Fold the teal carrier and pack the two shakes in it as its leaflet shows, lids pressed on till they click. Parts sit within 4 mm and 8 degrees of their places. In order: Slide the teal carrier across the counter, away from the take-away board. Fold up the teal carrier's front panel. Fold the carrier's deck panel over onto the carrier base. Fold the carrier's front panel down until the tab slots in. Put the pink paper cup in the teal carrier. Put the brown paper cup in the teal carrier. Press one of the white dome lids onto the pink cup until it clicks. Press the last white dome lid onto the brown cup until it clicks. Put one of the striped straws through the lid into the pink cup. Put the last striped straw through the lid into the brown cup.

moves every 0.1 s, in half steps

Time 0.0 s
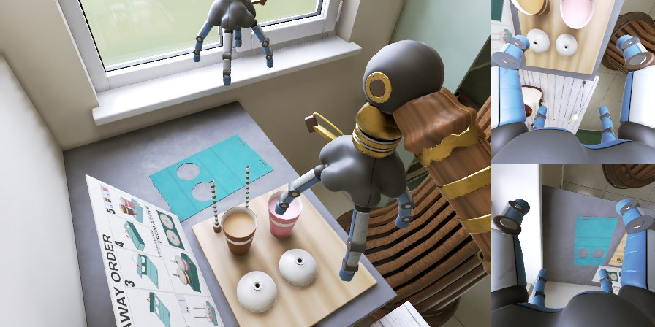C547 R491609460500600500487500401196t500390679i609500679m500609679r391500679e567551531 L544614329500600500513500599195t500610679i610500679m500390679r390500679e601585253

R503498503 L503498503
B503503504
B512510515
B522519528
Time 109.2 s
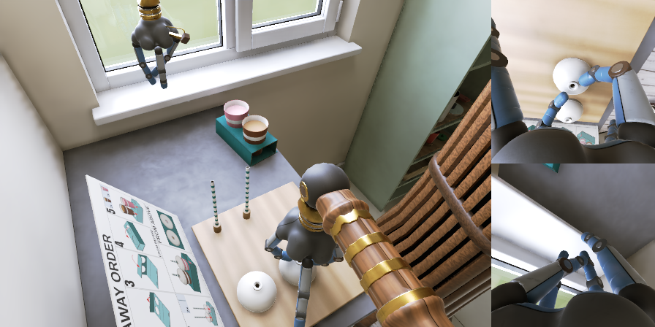C547 R435626467500600500404500471000t500527660i532505689m499535690r468503689e532533501 L533668331500600500599500484036t500528663i646500658m500473663r354500657e570578236

L501510501
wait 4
L503500500
hold
Lt500497500m500503500
Lt500495500m500505500
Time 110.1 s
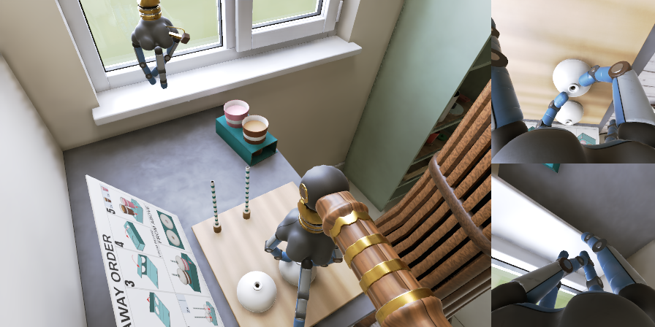C547 R435626467500600500404500471000t500527660i532505689m499535690r468503689e532533501 L533669332500600500599500484035t500527663i646500658m500473663r354500657e570579236

Lt500495500m500505500
Lt500495500m500505500
Lt500495500m500505500
Lt500495500m500505500
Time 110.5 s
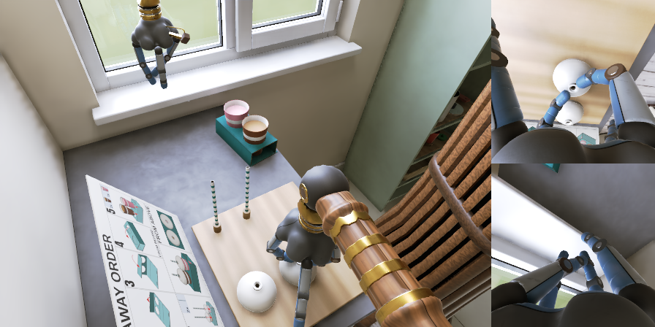C547 R435626467500600500404500471000t500527660i532505689m499535690r468503689e532533501 L533669332500600500599500484022t500521663i646500658m500479663r354500657e570579236

L501500499t500495500m500505500
Lt500498500m500505500
Lm500501500
Lt500498498i498500501m500503497r502500502
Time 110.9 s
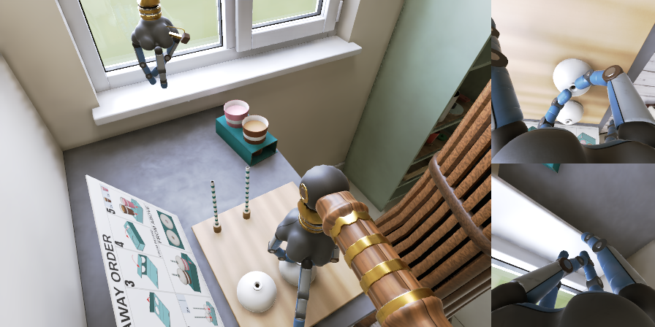C547 R435626467500600500404500471000t500527660i532505689m499535690r468503689e532533501 L533669331500600500599500484016t500518663i646500658m500482663r354500657e570579236

L503500500t500496497i493500506m500505496r507500506
Li492500506
Li492500506r508500506
Li492500506r508500506
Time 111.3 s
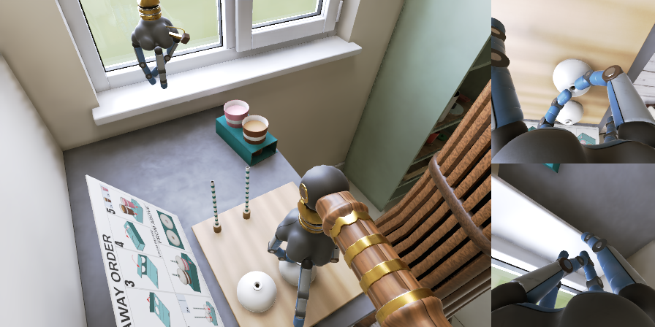C547 R435626466500600500404500471000t500527660i532505689m499535690r468503689e532533501 L533669331500600500599500484015t500517662i637500664m500482663r362500664e570579236

Lt500498499i493500505m500503498r508500506
Li494500504r508500505
Li496500503r505500503
Li499500501r502500501
hold
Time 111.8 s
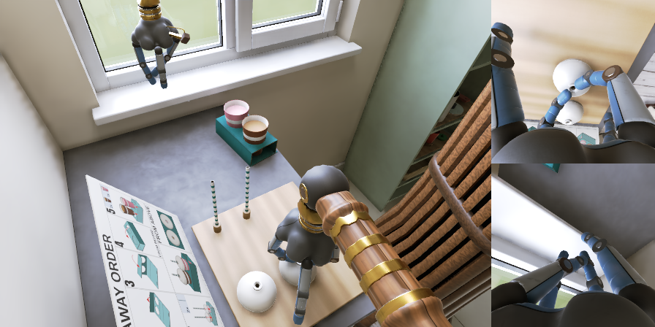C547 R435626467500600500404500471000t500527660i532505689m499535690r468503689e532533501 L533669331500600500599500484015t500517663i631500669m500482663r370500669e570579236

hold
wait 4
L502486504
L500472514
L496462543
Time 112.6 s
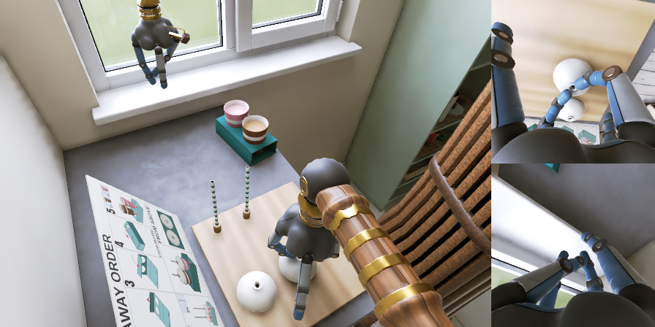C547 R435626466500600500404500471000t500527660i532505689m499535690r468503689e532533501 L533665334500600500599500485014t500517662i631500669m500483662r370500669e569578237

L492458570500498500500
L491456585e431500562
L490454589i499500500m500504498e427496569
L490454589i497500502r502500501e430496574
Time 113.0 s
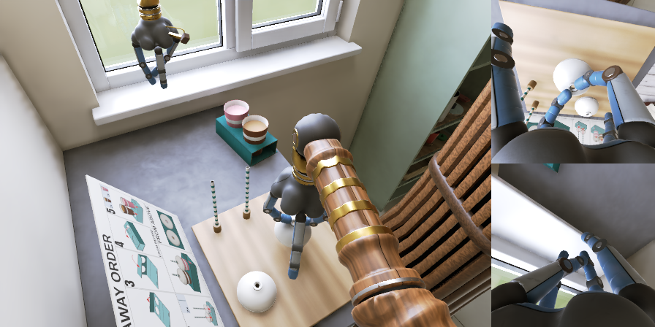C547 R435626467500600500404500471000t500527660i532505689m499535690r468503689e532533501 L530655353500600500599500485014t500517663i630500669m500483662r370500669e555578250

L491454591t500497498i495500503m500505497r504500503e434496578
L490452589i493500504r507500504e439494580
L490454589i493500504m499505496r508500505e442490582
L487456590t500496497i493500504m499506496e446486584
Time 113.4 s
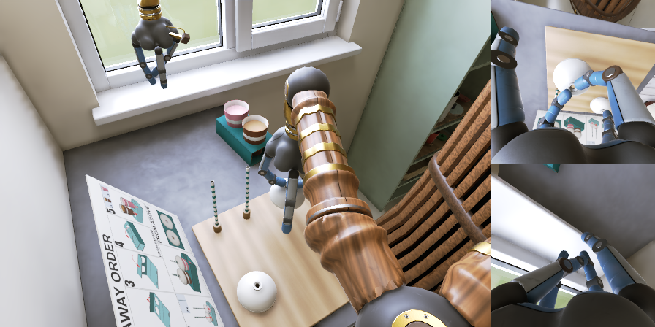C547 R435626467500600500404500471000t500527660i532505689m499535690r468503689e533533501 L528645373500600499599500485014t500517663i623500673m500483662r377500674e541576268

L483460591i493500503r506500503e450484588
L480464591e456484588
L476466590e462484587
L469470589i498500501r503500501e467484587
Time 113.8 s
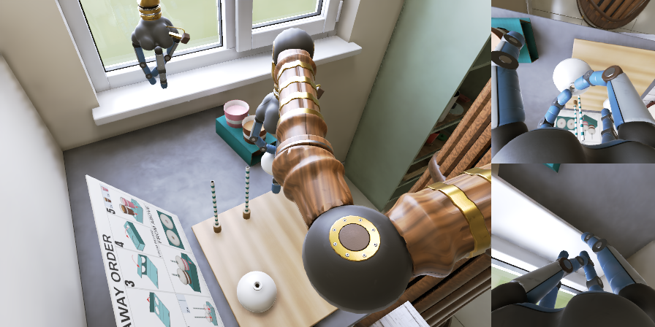C547 R435626467500600500404500471000t500527660i532505689m499535690r468503689e533532501 L522637394500600499599499485014t500517663i617500676m500483662r382500676e530572289

L466474589503500500500e473484587
L463480589e477484588
L459484588e481482587
L453488588e487486590
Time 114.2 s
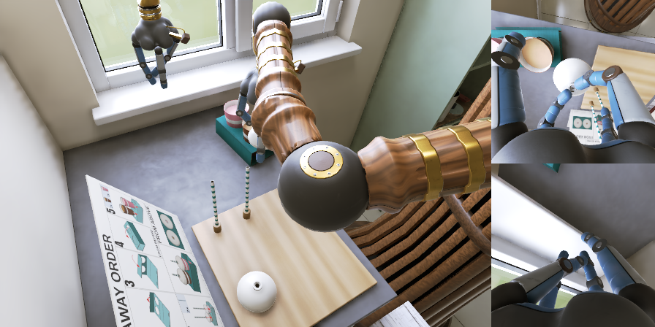C547 R435626467500600500404500471000t500527660i532505689m499535690r468503689e533532501 L513633415501600499599499485014t500517663i616500677m500483662r384500677e525568309

L450492585e491484588
L449494584e496484589
L446496581e501488589
L446498581e506486593
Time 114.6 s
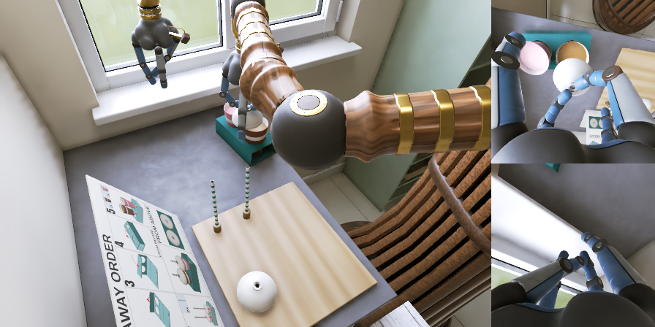C547 R435626467500600500404500471000t500527660i532505689m499535690r468503689e533532501 L500632434502600499599498485014t500517663i616500677m500483662r384500677e523564330

L446498581e510482597
L447498577e517486596
L453500568e521488591
L467508546e519494567
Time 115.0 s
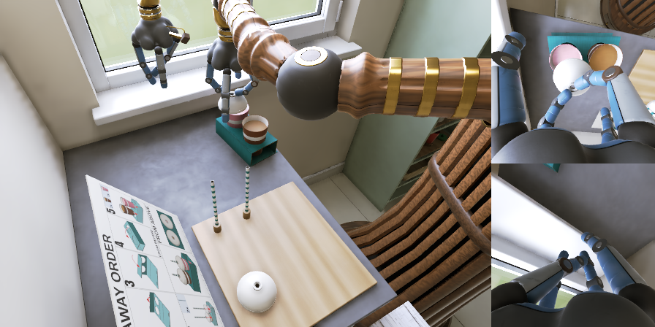C547 R435626467500600500404500471000t500527660i532505689m499535690r468503689e533532501 L490633451502600500599498485014t500517663i616500677m500483662r384500677e527560352

L482516522e514504535
L493512502e506504511
hold
L501498496
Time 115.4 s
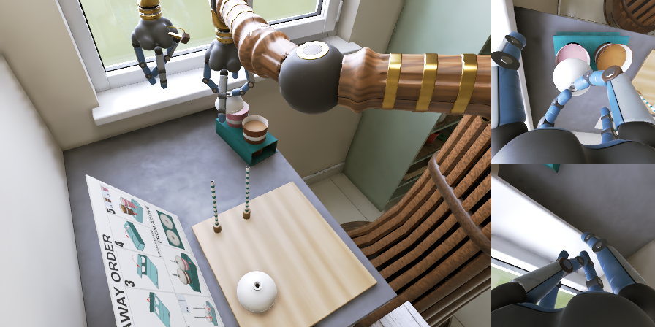C547 R435626466500600500404500471000t500527660i532505689m499535690r468503689e532532501 L488635453501600500599499485014t500517663i616500677m500483662r384500677e528560356

hold
L503500500501500501500
hold
hold
hold
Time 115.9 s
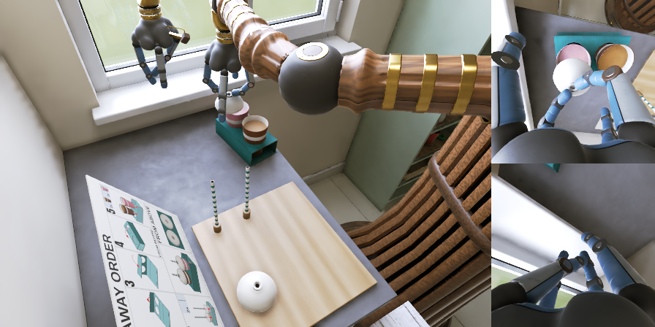C547 R435626467500600500404500471000t500527660i532505689m499535690r468503689e533532501 L488635453500600501599500485014t500517663i616500677m500483662r384500677e528561356

hold
hold
L504496496
hold
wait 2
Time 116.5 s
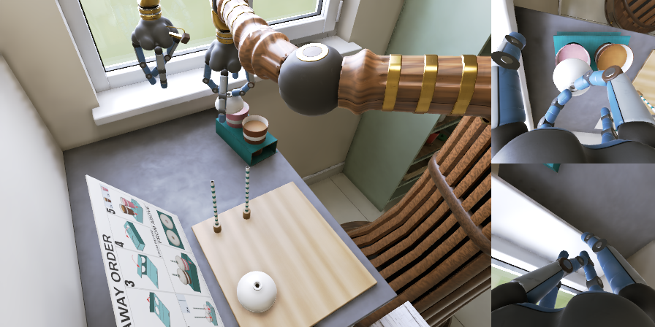C547 R435626467500600500404500471000t500527660i532505689m499535690r468503689e533532501 L488635453500600501599500485014t500517663i616500677m500483662r384500677e528561355

L511500502
L522502509497500500500
L529506516
L527510518
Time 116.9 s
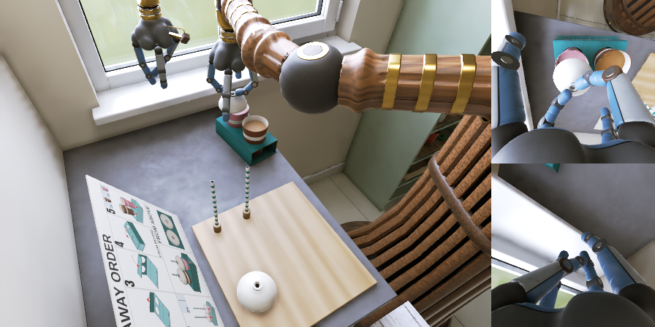C547 R435626467500600500404500471000t500527660i532505689m499535690r468503689e533532501 L491636455500600499599500486014t500517663i616500677m500483662r384500677e529561358

L519514509
L509516503
L504516498
L503514497
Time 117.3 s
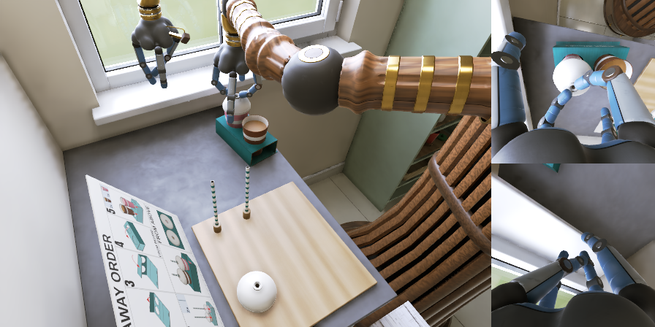C547 R435626467500600500404500471000t500527660i532505689m499535690r468503689e532532501 L493640457500600499599500486014t500517663i616500677m500483662r384500677e530564359

L503510497m499505497
L504508498
L504504498
L503500497
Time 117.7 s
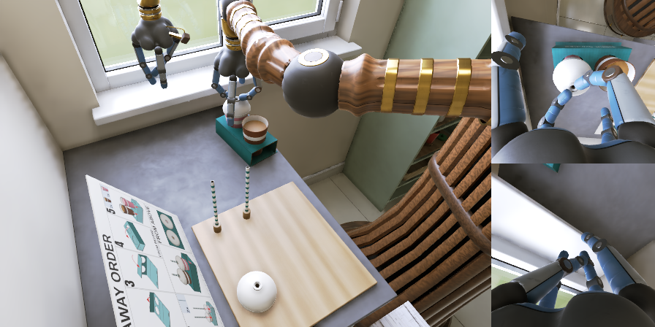C547 R435626467500600500404500471000t500527660i532505689m499535690r468503689e533532501 L494642457500600499599500485014t500517663i616500677m500483662r384500677e530565359

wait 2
L503500497
L503504497
L503510497
L503514497
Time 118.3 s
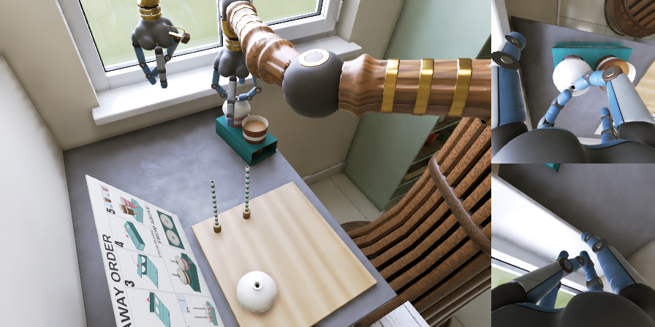C547 R435626467500600500404500471000t500527660i532505689m499535690r468503689e532532501 L493642457500600500599500485014t500517662i616500677m500483662r384500677e530565359

L503518497
L504520496
L503522494
L503522494
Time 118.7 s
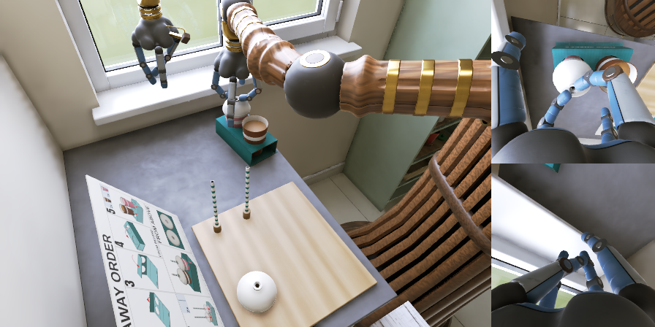C547 R435626467500600500404500471000t500527660i532505689m499535690r468503689e532532501 L493643457500600500599500485015t500516661i616500677m500482661r384500677e530566359

L504522496
L503522494
L503522494
hold
hold
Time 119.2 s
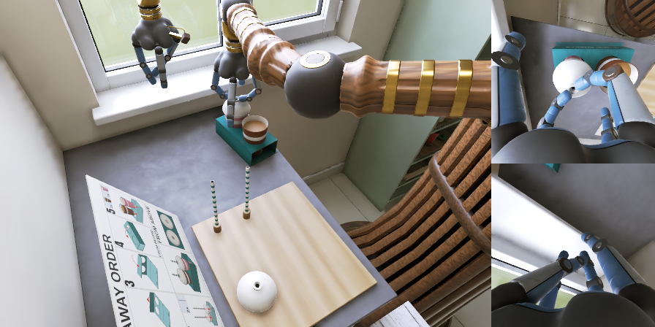C547 R435626467500600500404500471000t500527660i532505689m499535690r468503689e532533501 L493644457500600500599500486015t500517661i616500677m500482660r384500677e531566360

L503504497t500498500m500503500
L503508494t500501500m500501500
L503506494m500499499
L505496494t500502500m500498500
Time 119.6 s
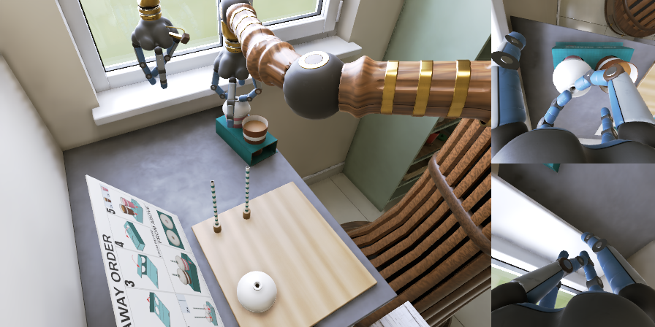C547 R435626467500600500404500471000t500527660i532505689m499535690r468503689e532532501 L493643457500600499599500485016t500518660i616500677m500482659r384500677e530566359

L504488496t500503501m500497501
L504480496t500503500m500496500
L510478487t500507501i513500494m500493502r488500494
L516482471t500507501i520500489r483500491
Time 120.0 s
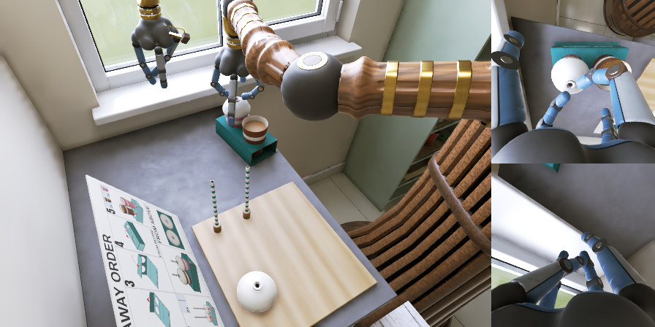C547 R435626467500600500404500471000t500527660i532505689m499535690r468503689e532532501 L495640455500600499599500485027t500523661i622500674m500477661r379500674e530565357

L528486444i523500486m500495502r480500488e483504443
L543490422t500503501r484500489e479508417
L550492409i511500491m500498501r486500490
L552492404i507500494r490500492
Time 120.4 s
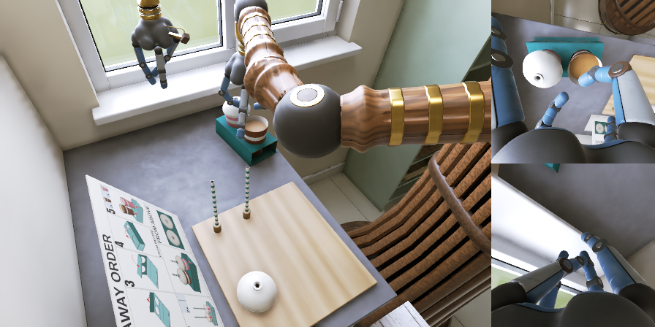C547 R435626467500600500404500471000t500527660i532505689m499535690r468503689e532532501 L504638438499600500599501485035t500528663i642500661m500473662r358500661e525567338

L554492405e494516407
L554492405e499512411
L552492404i501500499e503514412
L548494402e507512411
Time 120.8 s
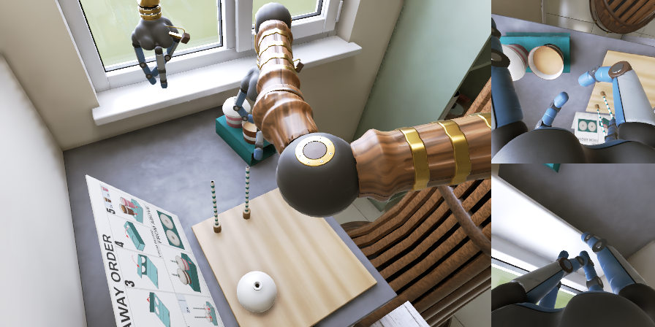C547 R435626467500600500404500471000t500527660i532505689m499535690r468503689e533532501 L515636417499600501599501485035t500528663i646500658m500473662r354500658e525571316

L542494400e513512408
L536494397e517508406
L528494394
L522494392
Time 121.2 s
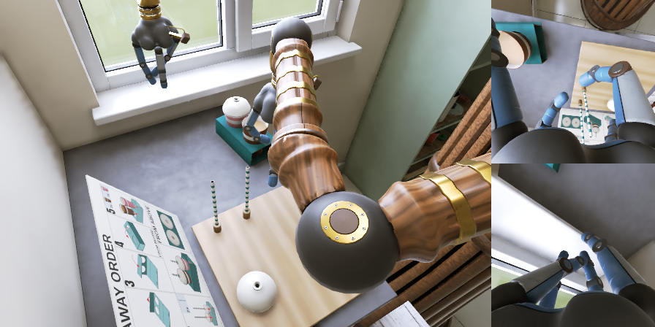C547 R435626467500600500404500471000t500527660i532505689m499535690r468503689e533532501 L522635395499600501599501485035t500528663i646500658m500473662r354500658e529573294

L517496392e532502404
L508498392e535494404
L498496391e541494407
L492496391e547492407
